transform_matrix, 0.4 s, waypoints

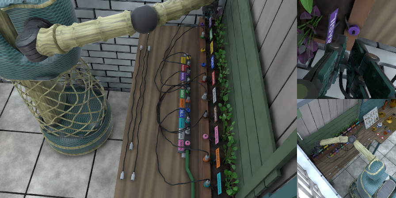R 905 236 192, 0 42 -91, -100 2 1, 13. Base. Camera 649 -1117 1246, -3 57 -82, 100 6 0
matrix: -0.024 -1.000 0.004 0.905 -0.907 0.024 0.420 0.236 -0.420 0.006 -0.908 0.192; gripper: 0.013
base: 0.000 0.000 0.000

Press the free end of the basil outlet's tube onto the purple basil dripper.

matrix: -0.023 -1.000 0.004 0.901 -0.906 0.023 0.424 0.233 -0.424 0.006 -0.906 0.176; gripper: 0.000
